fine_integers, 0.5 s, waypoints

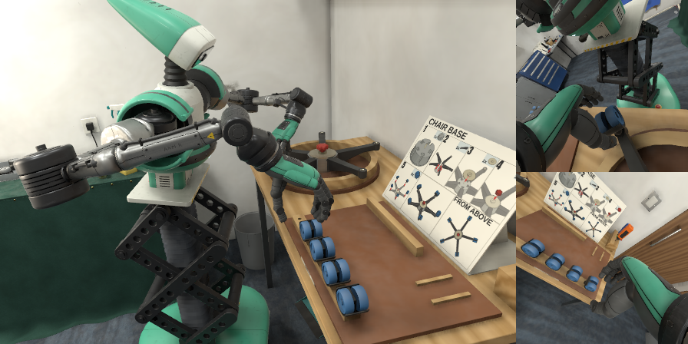R 386 -427 264, -1 0 -100, 97 26 -1, 49, tips 15 15 124, 21 79 125, 4 79 125, -13 80 122, -28 81 109. L 319 150 139, -4 -2 -100, 66 75 -4, 77, tips 15 -1 124, 21 -93 125, 4 -92 125, -13 -93 122, -28 -99 105. Base. Camera 395 -1041 637, -12 90 -41, 99 9 -9
38638,-42719,26356,-19014,-24860,139,4913,1517,1454,12433,2065,7850,12543,408,7883,12512,-1266,7956,12193,-2781,8113,10922,31886,15036,13851,-10965,-29158,524,7688,1496,-67,12396,2104,-9269,12547,391,-9241,12512,-1260,-9269,12188,-2751,-9925,10499,0,0,0

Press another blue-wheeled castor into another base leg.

38639,-42746,26338,-19014,-24858,136,4952,1527,1470,12423,2062,7853,12541,411,7887,12508,-1264,7971,12195,-2780,8079,10919,34601,4512,17580,-6473,-30414,85,7580,1495,-171,12397,2107,-9266,12551,389,-9214,12511,-1264,-9249,12189,-2731,-9448,10777,-3,-20,-2
